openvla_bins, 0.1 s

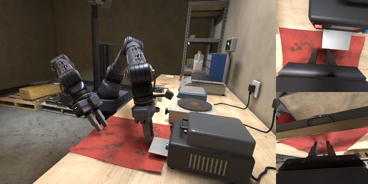R -142 133 612, 57 82 -5, 41 -23 88, 29. L 41 157 559, 16 97 21, -30 25 -92, 30. Camera 321, 3 -96 -27

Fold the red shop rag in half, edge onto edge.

128 130 129 128 128 128 66 128 130 129 127 128 127 69
